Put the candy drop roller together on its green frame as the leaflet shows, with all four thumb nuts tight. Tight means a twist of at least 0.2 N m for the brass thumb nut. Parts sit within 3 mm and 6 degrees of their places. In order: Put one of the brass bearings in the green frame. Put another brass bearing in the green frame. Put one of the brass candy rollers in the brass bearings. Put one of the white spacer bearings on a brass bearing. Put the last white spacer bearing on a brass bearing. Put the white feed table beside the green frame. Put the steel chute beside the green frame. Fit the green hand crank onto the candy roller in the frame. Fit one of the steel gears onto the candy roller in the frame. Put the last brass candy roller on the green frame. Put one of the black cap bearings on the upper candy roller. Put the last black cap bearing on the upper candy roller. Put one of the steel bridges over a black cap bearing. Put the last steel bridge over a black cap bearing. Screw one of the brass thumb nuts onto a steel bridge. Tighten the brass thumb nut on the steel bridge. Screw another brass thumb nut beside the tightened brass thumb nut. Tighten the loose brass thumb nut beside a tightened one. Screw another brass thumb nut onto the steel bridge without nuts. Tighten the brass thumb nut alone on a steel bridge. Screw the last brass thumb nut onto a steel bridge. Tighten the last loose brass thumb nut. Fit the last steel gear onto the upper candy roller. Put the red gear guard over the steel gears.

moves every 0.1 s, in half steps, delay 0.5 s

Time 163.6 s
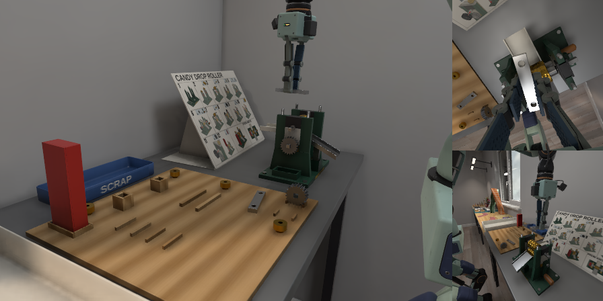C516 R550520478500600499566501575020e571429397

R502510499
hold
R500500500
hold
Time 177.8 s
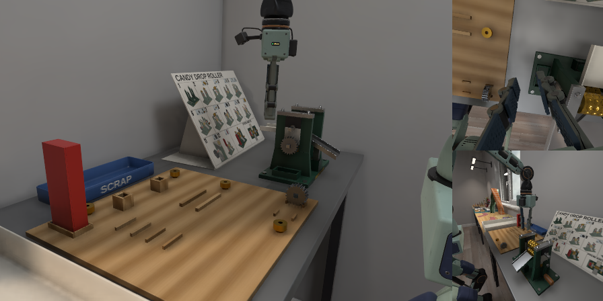C516 R528535447501600500505500600034e573423384

R455556468498472501500
R464548476500478500500
R477536483501484502500
R488524491501490502500e483508502
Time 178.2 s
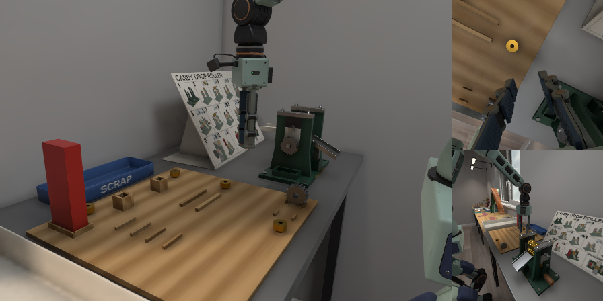C516 R513550437501600500476500597039e564427388

R496510497e490504499
hold
hold
R502500499
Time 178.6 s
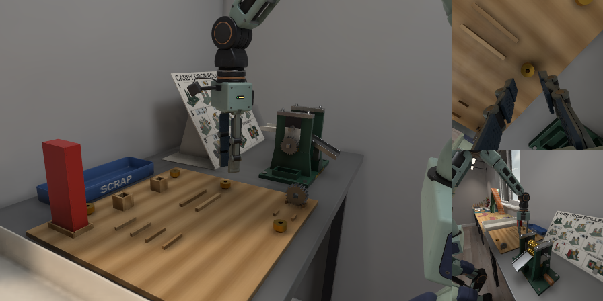C516 R504562431501600500457501591039e556433392

R500502500
R499510503
R499520503
R499530503
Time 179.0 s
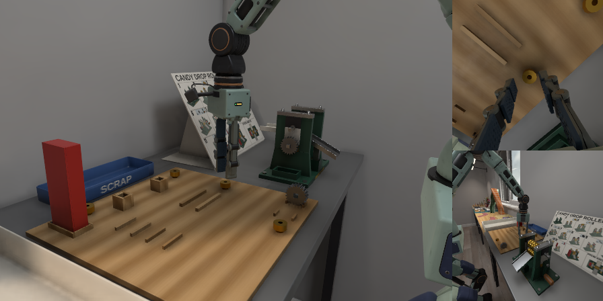C516 R503564430501600500455500589039e554434392

R499534503
R499528503
R498518501
R500508500
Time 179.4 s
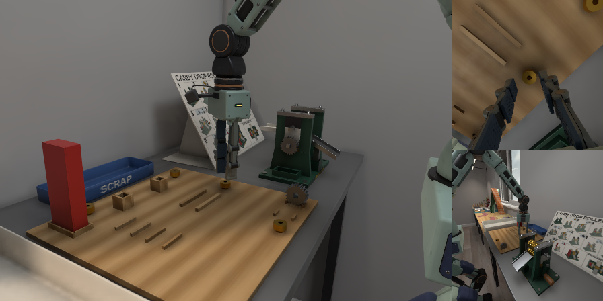C516 R503566430501600500455500589039e553434393

hold
hold
R500500500498502501474
hold
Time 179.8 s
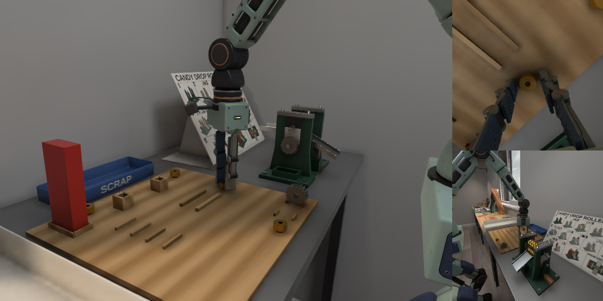C516 R503572431501600500455500589039e551437395

R500500500500500500500
hold
hold
hold
R500494500
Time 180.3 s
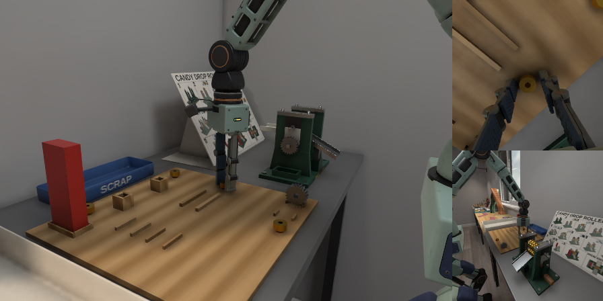C516 R503573431500600500455500590038e550438396

R500486500
R500476500
R500466500
R500464500
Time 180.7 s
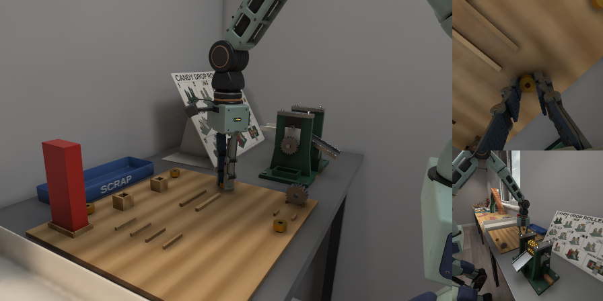C516 R503573431500600500455500590023e550438396

R500472500
R500486500
hold
hold
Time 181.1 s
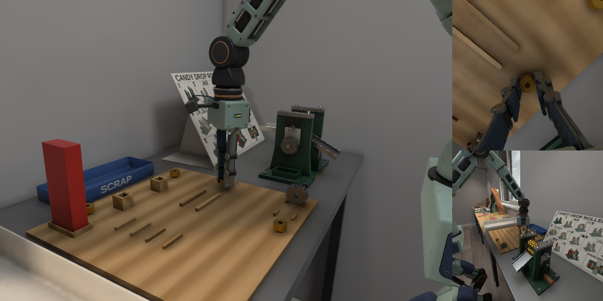C516 R503570431500600500455500590023e552437395

hold
R500488500
R500470500500498500500
R500446500
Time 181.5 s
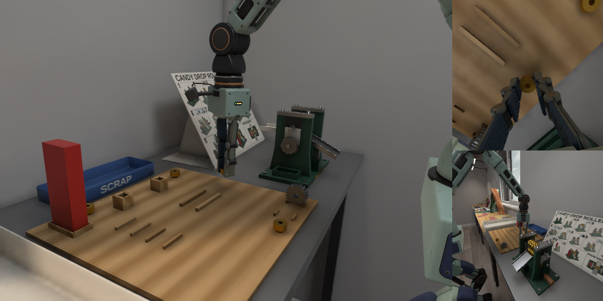C516 R503564431500600500456500590023e554434393

R504426503500496500500
R512410509500492500500
R524404519498488501500
R540410531497484499500
R553422539499478498500
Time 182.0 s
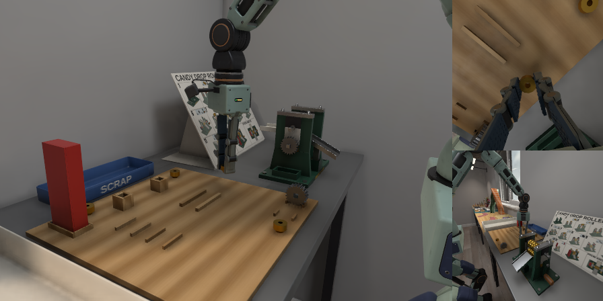C516 R503561431500600500455500589023e555433392

R565438551500474500500
R576454559500472500500
R582474562499470498500
R583484564499470498500
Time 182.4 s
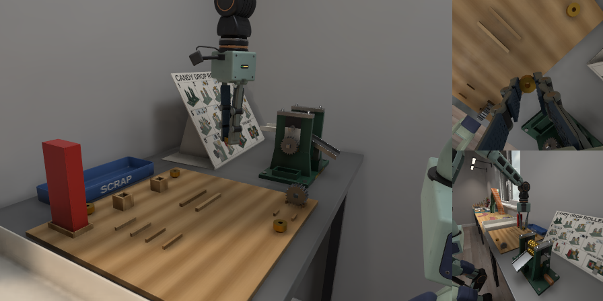C516 R506542433499600500450499587023e564426386

R583490564500470500500
R585494563502470499500
R586494565502468499500
R584492566500468500500
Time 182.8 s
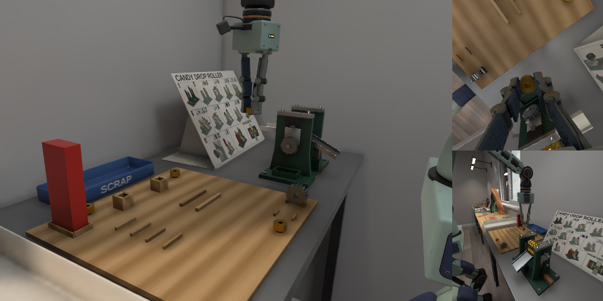C516 R519528443500600500435500576023e573423384

R582494562500470500500
R580496559502472499500
R575496557502474499500
R568498554502474499500
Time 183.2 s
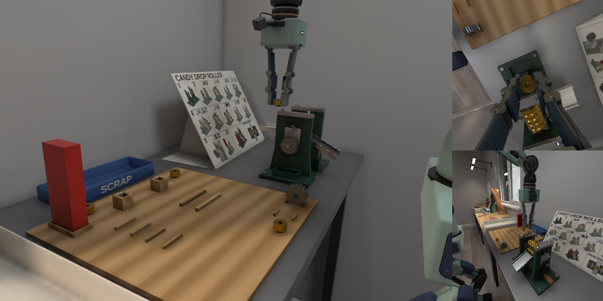C516 R538526457500600499419501559023e579423387

R559504545502478499500
R549508535500482500500
R531510524500488500500
R517512514502492499500
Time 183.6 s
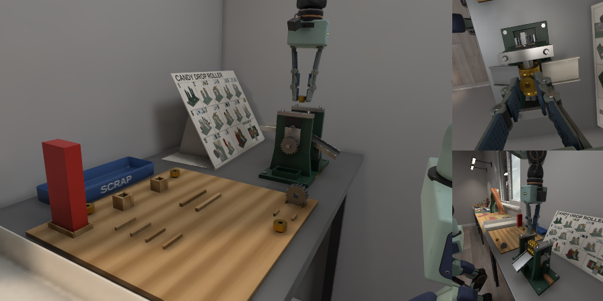C516 R556524471500600499408501539023e583425394

hold
hold
hold
R500500500
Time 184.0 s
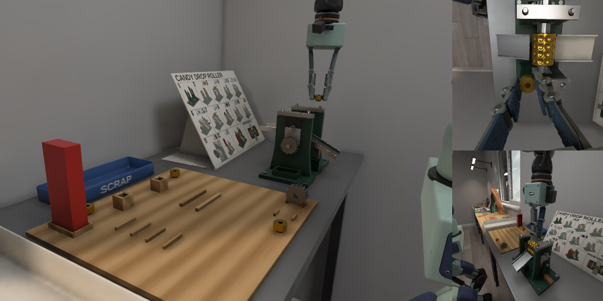C516 R569525480500600498403501523023e587428400

hold
R499504503
R499506503500502500500
R499508503
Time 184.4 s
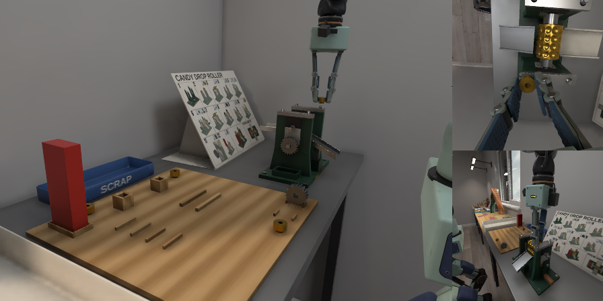C516 R571527482501600499402501519023e588429401

R500510500
R500510500
R500508500500508500500
R500502500499546498500
R500502500499588498500
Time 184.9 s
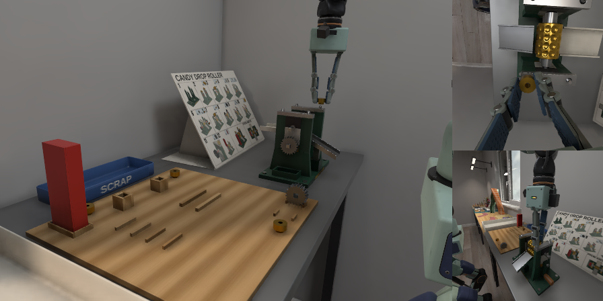C516 R571527483501600499402501520023e588429402

R500502500499608498500
R500502500499610498500
R500502500499610498500
R500502500499610498500
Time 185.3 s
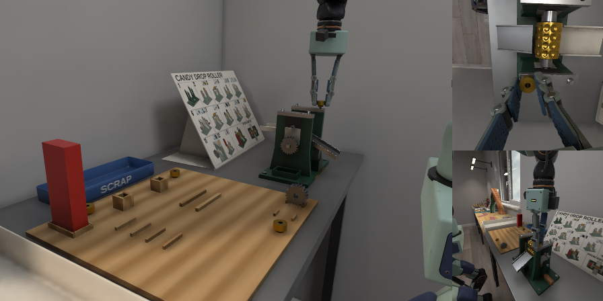C516 R571529483501600499404501527023e588429402

R500502500499612498500
R500502500499610498500
R500502500498610496500
R500500500499610498500
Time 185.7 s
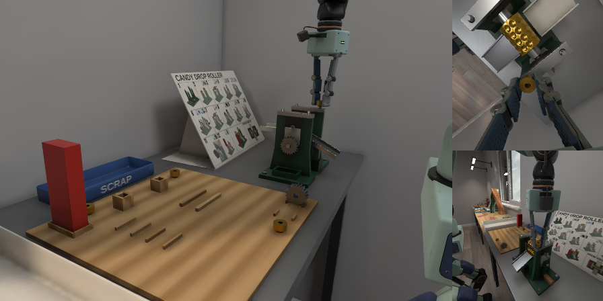C516 R571529483500600499452501588023e584429402

R500500500499610498500
R500500500499612498500
R500500500499612498500
R500500500499612498500
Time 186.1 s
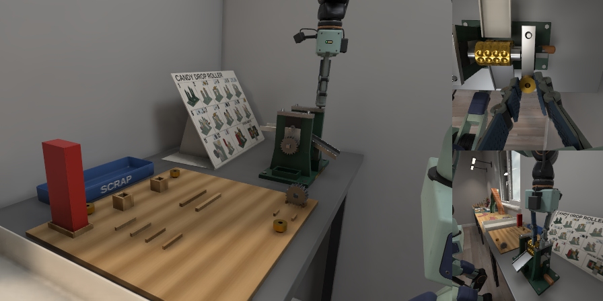C516 R571529483500600500533500594023e580429401

R500500500501610497500
R500500500501610497500e469506497
R500500500501610497500
R500500500501610497500
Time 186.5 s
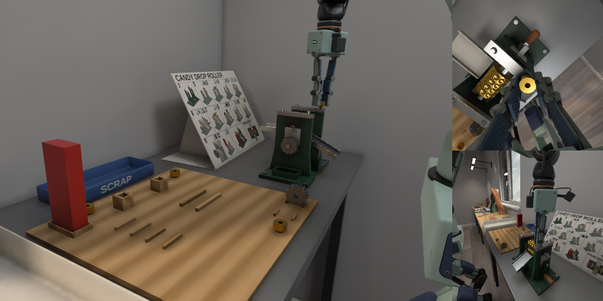C516 R571529483501600499592500539023e575430401

R500500500501610497500
R498500501499612498500
R498500501499610498500
R498498501501610497500
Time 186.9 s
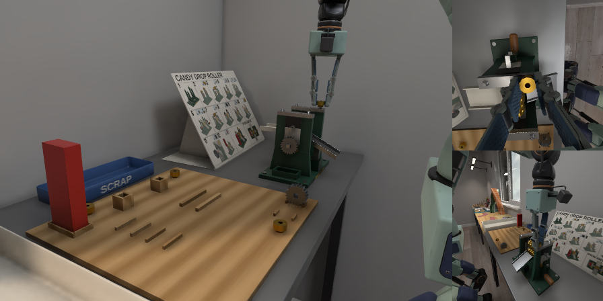C516 R571529483500600499590499457023e570431400

R498498501501612497500
R498498501501610497500
R499498503502612499500
R499498503502604499500e464522501
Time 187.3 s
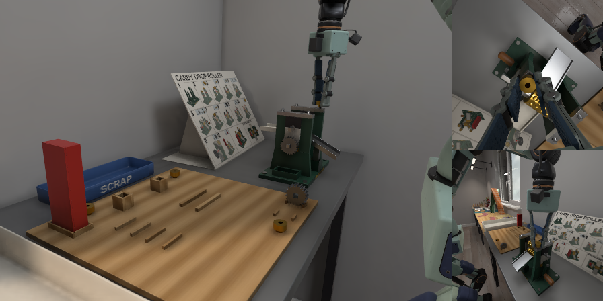C516 R571530483501600499529499404023e564433400

R499498503502564499500
R499498503502522499500
hold
hold
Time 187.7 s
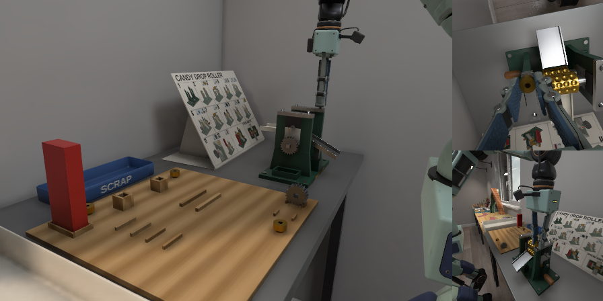C516 R571530483501600499449500414023e558436400

R499498503500500500514
R499498503500500500513
hold
hold
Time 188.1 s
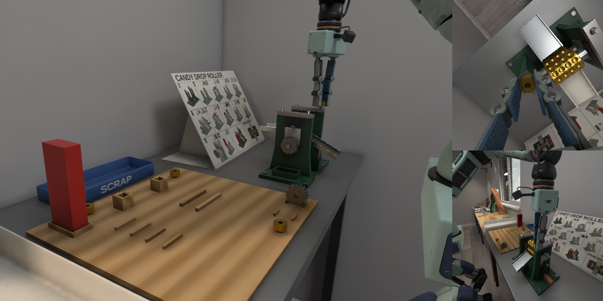C516 R571530482501600499419500441023e553439400

R500502500500474500500
R500502500500430500500
R502500499501400502500
R501500497501390502500
R500500500500388500500
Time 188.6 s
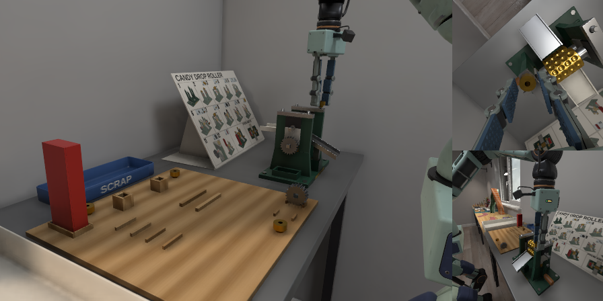C516 R571529483501600499419500441036e553439400

R500500500500390500500
R500498500498390501500
R502500499498390501500
R500500500499390503500
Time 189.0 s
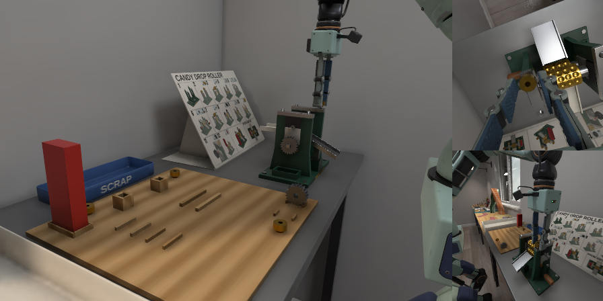C516 R571530483501600499453499412036e557437400

R500500500499390503500
R500500500501390502500
R500500500500390500500
R502500499500388500500
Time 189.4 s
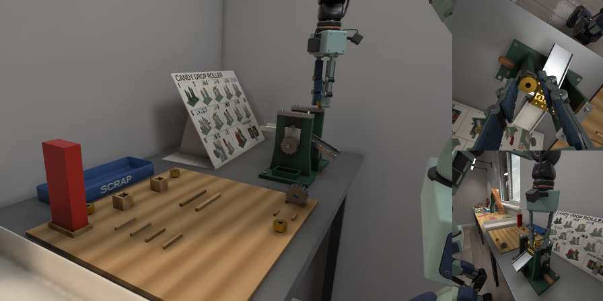C516 R571529483501600499534499406036e564433400

R500500500499388503500
R500500500499390503500
R500500500500390500500
R500500500500390500500
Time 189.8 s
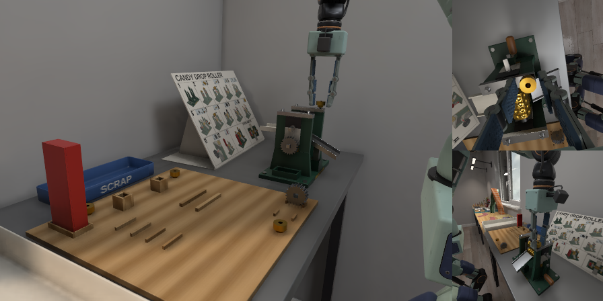C516 R571529483500600499593499462036e570431400

R500500500501390502500
R500500500501390502500
R500500500500390500500
R500500500498390501500
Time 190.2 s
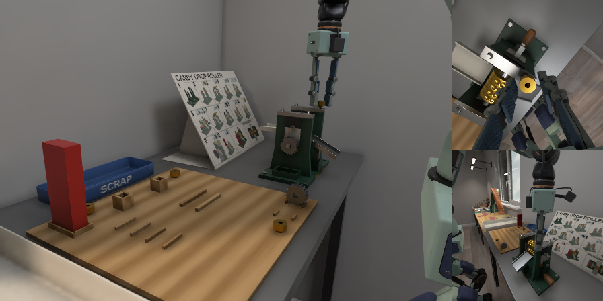C516 R571529483500600499590500544036e575430401

R500500500498390501500
R500500500501390502500
R500500500501390502500
R502500499500416500500
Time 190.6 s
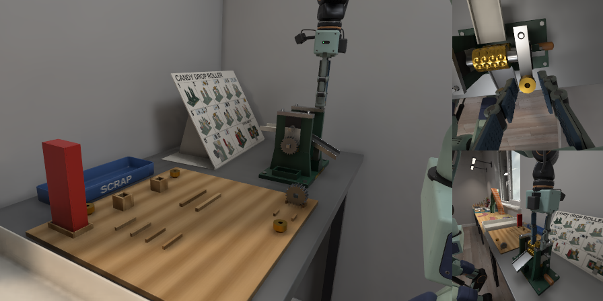C516 R571530483501600499527500596036e580430401

R500500500498458501500
hold
hold
R500500500500502500476
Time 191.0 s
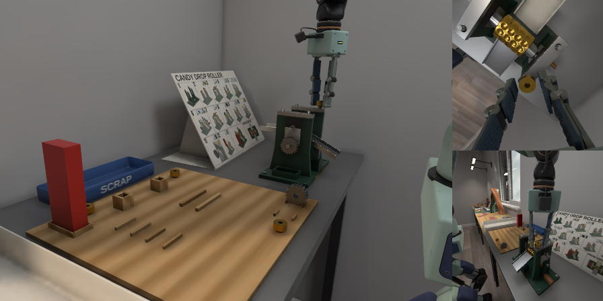C516 R571529483501600499447501585036e584429402

hold
hold
hold
hold
